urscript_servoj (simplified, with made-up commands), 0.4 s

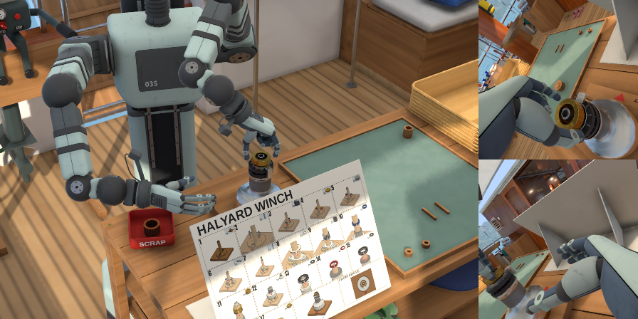R joints 107 10 10 71 -70 -4 30, 562 29 161, -38 91 -13, 92 38 0, 80, tips 13 -7 104, 18 85 105, 3 86 105, -10 86 102. L joints 144 -10 28 90 72 -46 58, 496 186 189, 0 0 -100, -6 -100 0, 37, tips 13 -5 105, 13 -73 105, 6 -37 62, -8 -34 55. Torso joints 695. Base. Camera 1838 -141 1172, -79 16 -59, 20 98 0
right: servoj([1.8718, 0.1670, 0.1752, 1.2392, -1.2213, -0.0697, 0.5308])
right: rq_move(3)
right: set_thumb([0.013, -0.007, 0.104])
right: set_index([0.018, 0.085, 0.105])
right: set_middle([0.003, 0.086, 0.105])
right: set_ring([-0.010, 0.086, 0.102])
left: servoj([2.5166, -0.1775, 0.4820, 1.5676, 1.2485, -0.8037, 1.0154])
left: rq_move(138)
left: set_thumb([0.013, -0.005, 0.105])
left: set_index([0.013, -0.073, 0.105])
left: set_middle([0.006, -0.037, 0.062])
left: set_ring([-0.008, -0.034, 0.055])
set_torso([0.695])
set_base([0.000, 0.000, 0.0000])

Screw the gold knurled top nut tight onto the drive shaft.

right: servoj([1.8722, 0.1669, 0.1752, 1.2403, -1.2212, -0.0694, 0.5301])
right: rq_move(4)
left: servoj([2.5627, -0.1305, 0.5167, 1.6677, 1.1837, -0.6982, 0.9844])
left: rq_move(188)
left: set_thumb([0.013, -0.017, 0.105])
left: set_index([0.013, -0.065, 0.105])
set_base([0.000, 0.000, 0.0001])
